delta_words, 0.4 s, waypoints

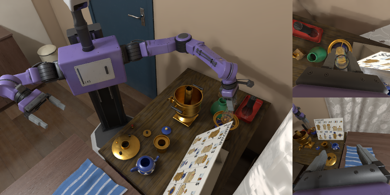R -418 590 480, 79 49 -37, -39 -6 -92, 94. L 382 772 641, 28 94 -19, -56 0 -83, 37. Base. Camera 1024, -5 73 68, 100 7 0

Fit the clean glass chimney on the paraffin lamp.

R right 0 L right 0 tipaway 0 open 21 B500500500
